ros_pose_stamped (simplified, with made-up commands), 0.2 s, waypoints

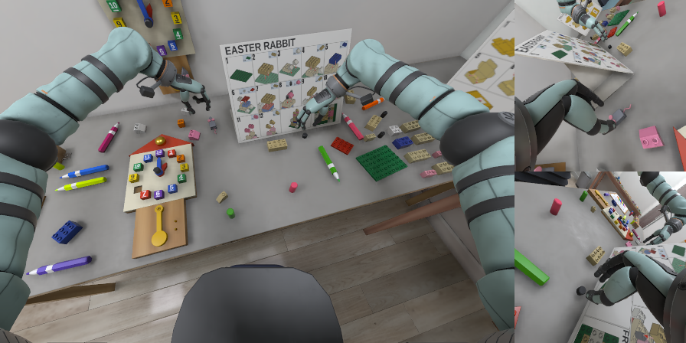R 619 -172 821, 0 -1 -100, -25 97 -1, 26, tips 12 20 104, 18 59 105, 3 58 105. L 656 183 853, -2 -2 -100, -31 95 -1, 20, tips 13 -16 104, 12 -62 106, 5 -36 62. Base. Head 0 45. Camera 208 0 1234, 49 0 -87, 0 -100 0
right_pose: {position: {x: 0.6191, y: -0.1715, z: 0.8214}, orientation: {x: 0.125, y: -0.992, z: 0.003, w: 0.000}}
right_gripper: {position: 0.0265}
right_thumb: {thumb_x: 0.0122, thumb_y: 0.0195, thumb_z: 0.1041}
right_index: {index_x: 0.0179, index_y: 0.0588, index_z: 0.1052}
right_middle: {middle_x: 0.0032, middle_y: 0.0584, middle_z: 0.1049}
left_pose: {position: {x: 0.6560, y: 0.1831, z: 0.8530}, orientation: {x: 0.156, y: -0.988, z: 0.007, w: 0.010}}
left_gripper: {position: 0.0202}
left_thumb: {thumb_x: 0.0127, thumb_y: -0.0163, thumb_z: 0.1044}
left_index: {index_x: 0.0124, index_y: -0.0620, index_z: 0.1058}
left_middle: {middle_x: 0.0048, middle_y: -0.0362, middle_z: 0.0620}
base: {forward: 0.0000, left: 0.0000, turn_left: 0.000}
head: {pan: -0.001, tilt: 0.786}

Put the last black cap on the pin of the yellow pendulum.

right_pose: {position: {x: 0.6181, y: -0.1706, z: 0.8217}, orientation: {x: 0.121, y: -0.993, z: 0.003, w: 0.000}}
right_gripper: {position: 0.0269}
right_thumb: {thumb_x: 0.0123, thumb_y: 0.0191, thumb_z: 0.1040}
right_index: {index_x: 0.0178, index_y: 0.0588, index_z: 0.1052}
right_middle: {middle_x: 0.0032, middle_y: 0.0587, middle_z: 0.1053}
left_pose: {position: {x: 0.6747, y: 0.1650, z: 0.8229}, orientation: {x: 0.164, y: -0.986, z: -0.001, w: 0.001}}
left_thumb: {thumb_x: 0.0124, thumb_y: -0.0149, thumb_z: 0.1044}
left_index: {index_x: 0.0122, index_y: -0.0621, index_z: 0.1058}
left_middle: {middle_x: 0.0057, middle_y: -0.0371, middle_z: 0.0614}
head: {pan: -0.003, tilt: 0.786}
